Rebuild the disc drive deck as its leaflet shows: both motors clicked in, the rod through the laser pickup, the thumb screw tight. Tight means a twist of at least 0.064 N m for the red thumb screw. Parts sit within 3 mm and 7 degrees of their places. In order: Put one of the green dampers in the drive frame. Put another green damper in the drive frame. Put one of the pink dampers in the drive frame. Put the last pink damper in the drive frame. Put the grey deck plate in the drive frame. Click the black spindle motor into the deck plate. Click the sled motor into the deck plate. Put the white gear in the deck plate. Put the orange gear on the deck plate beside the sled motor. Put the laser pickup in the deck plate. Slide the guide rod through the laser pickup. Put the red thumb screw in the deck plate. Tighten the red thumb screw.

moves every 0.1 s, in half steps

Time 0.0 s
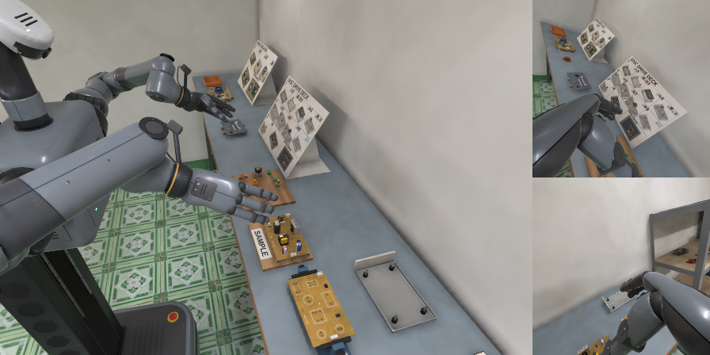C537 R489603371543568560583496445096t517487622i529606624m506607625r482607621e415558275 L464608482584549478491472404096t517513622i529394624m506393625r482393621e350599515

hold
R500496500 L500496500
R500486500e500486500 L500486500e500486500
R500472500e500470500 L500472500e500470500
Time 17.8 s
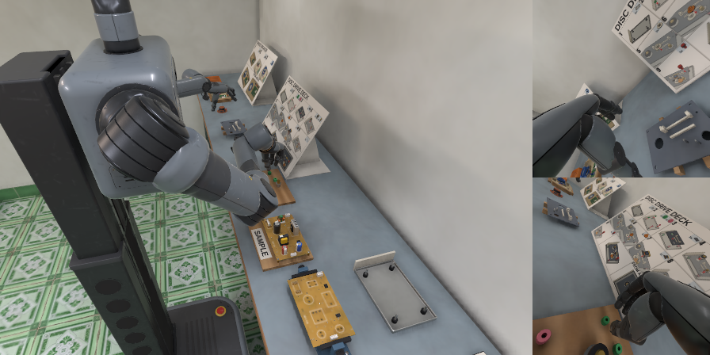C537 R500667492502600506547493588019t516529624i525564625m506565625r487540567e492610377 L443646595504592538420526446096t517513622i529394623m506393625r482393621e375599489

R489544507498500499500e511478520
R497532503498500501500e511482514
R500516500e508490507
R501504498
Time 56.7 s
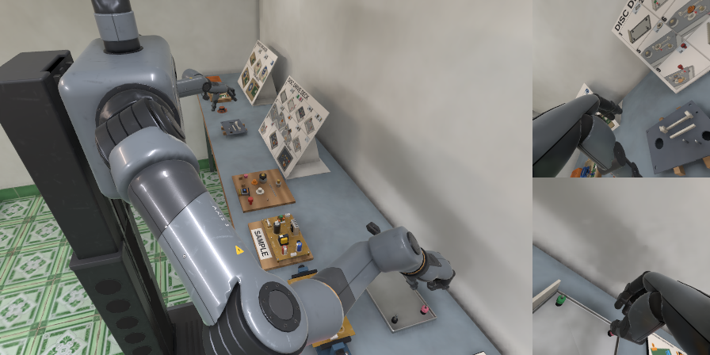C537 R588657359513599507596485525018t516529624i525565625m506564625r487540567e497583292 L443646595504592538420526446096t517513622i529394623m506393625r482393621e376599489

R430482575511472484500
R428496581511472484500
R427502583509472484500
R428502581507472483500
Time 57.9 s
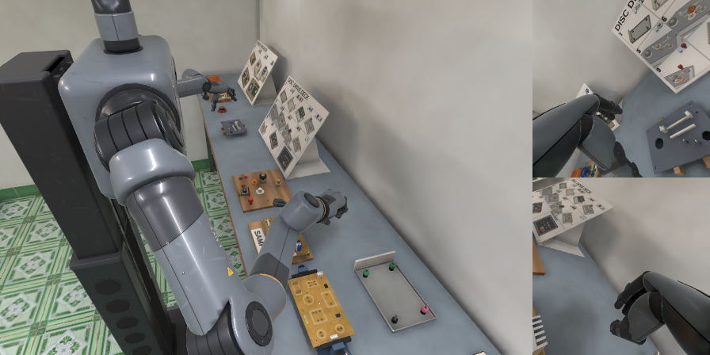C537 R542656412526594524559465573019t516529624i525565625m506564625r487540567e489601298 L443646595504592538420526446096t517513622i529394623m506393625r482393621e376599489

R430500581495474496500e528514538
R430500581495472496500e531514543
R430500581495472494500e531514549
R430500581495474494500
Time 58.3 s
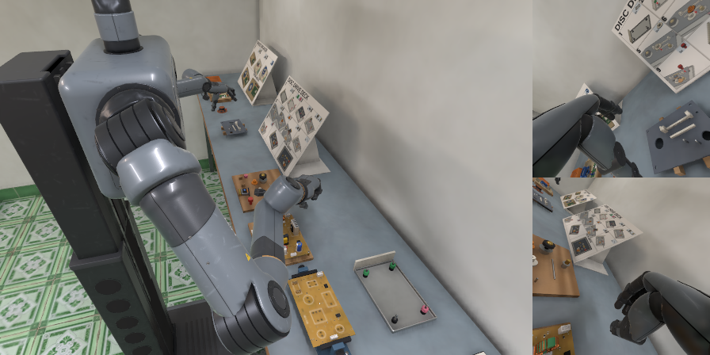C537 R527656430525593525542466584019t516529624i525565625m506564625r487540567e495604308 L443646595504592538420526446096t517513622i529394623m506393625r482393621e375599489

R430500581495474496500
R430500581495472496500
R432500582493472496500
R430500581492474498500e537502580
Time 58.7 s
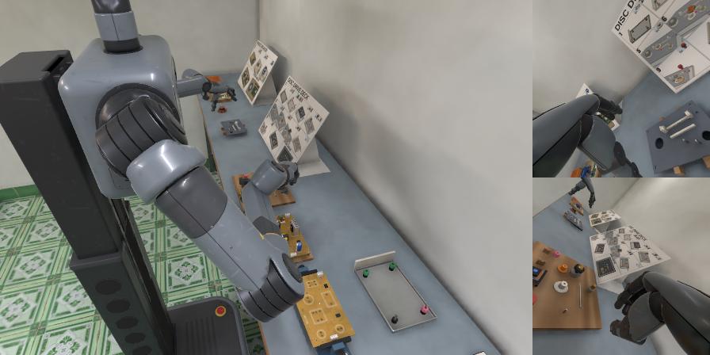C537 R512656448523594526523469592019t516529624i525565625m506564625r487540567e501608322 L443646595504592538420526446096t517513622i529394623m506393625r482393621e376599489

R432498582489474501500
R431498584488474507500
R431498584485472508500
R431498584484472510500
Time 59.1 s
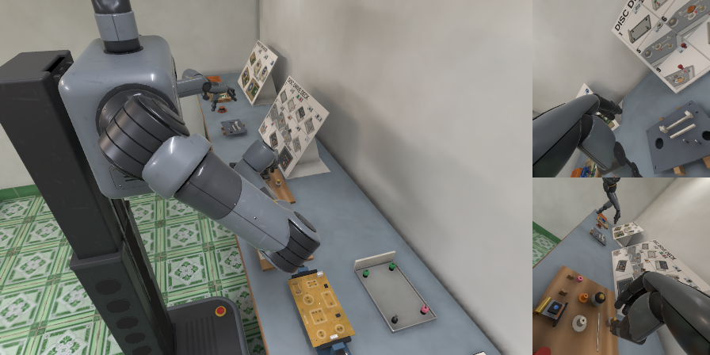C537 R497656466515597520505479598019t516529624i525565625m506564625r487540567e509605343 L443646595504592538420526446096t517513622i529394623m506393625r482393621e375599489

R431500584484472512500
R432504582486474512500e512460612
R440516574488476511500
R450528562488478511500
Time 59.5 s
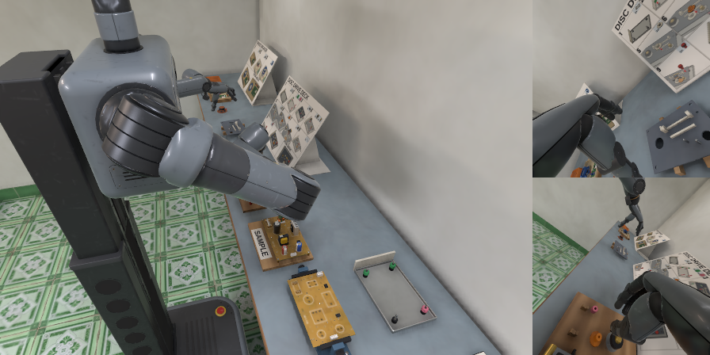C537 R483659482504599511487490599019t516529624i525565625m506564625r487540567e512597366 L443647596504592538420526446096t517513622i529394623m506393625r482393621e376599489

R467540542490480512500
R482540524495486509500
R495526509498494506500
R500508500499498502500
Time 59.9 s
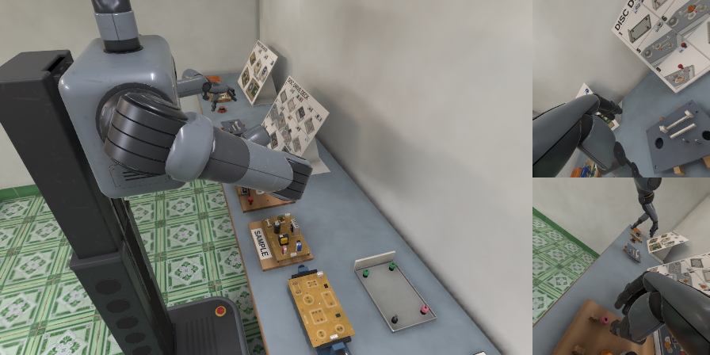C537 R479665487497600507479493598019t516529624i525565625m506564625r487540567e509594377 L443647596504592538420526446096t517513622i529394623m506393625r482393621e376599489

R501500498
hold
hold
hold
R502500501
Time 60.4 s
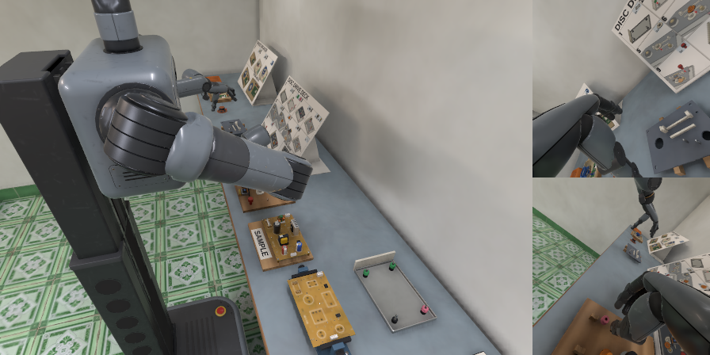C537 R479665487498600507479493598019t516529624i525565625m506564625r487540567e509594377 L443647596504592538420526446096t517513622i529394623m506393625r482393621e376599489

hold
hold
hold
R488520498
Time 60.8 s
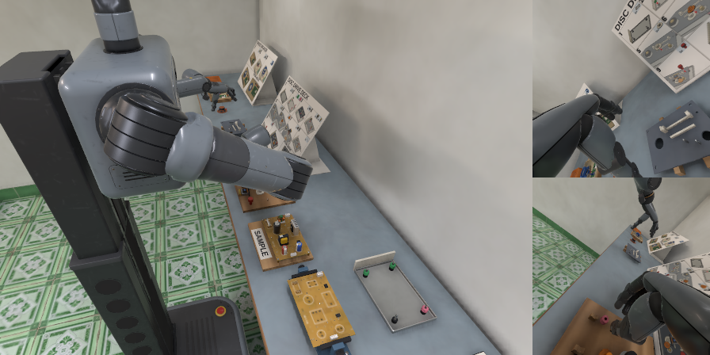C537 R479666487498600507479493598019t516529624i525565625m506564625r487540567e509594377 L443646595504592538420526446096t517513622i529394623m506393625r482393621e376599489

R480542496
R485544495
R496532499
R498516499
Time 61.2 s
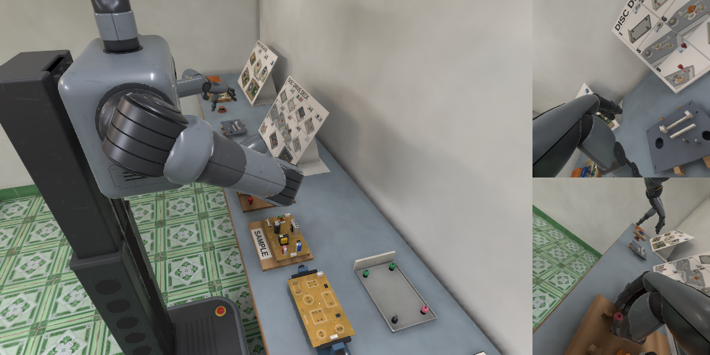C537 R476674487498600507479493597019t516529624i525565625m506564625r487540567e505599377 L443646595504592538420526446096t517513622i529394623m506393625r482393621e376599489

hold
R501504498
Rt501504500i500497500m500497500
Rt501506500i499495500m500495500
Ri499495500m500495500
